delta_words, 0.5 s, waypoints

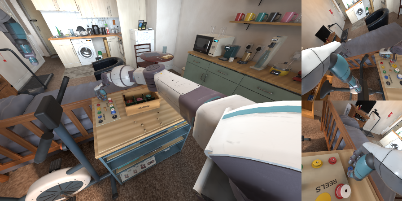R -444 585 733, 0 100 1, -95 0 32, 24, tips 21 36 153, 33 80 155, 9 81 154. L -490 128 430, 0 100 0, 73 0 -68, 119, tips 22 14 152, 30 -130 154, 6 -130 154. Camera 620, 0 64 77, 100 0 0

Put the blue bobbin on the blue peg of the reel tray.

R right 2 down 6 tipnear 1 ccw 3 open 1t500500501i500500500m500499500 L right 0
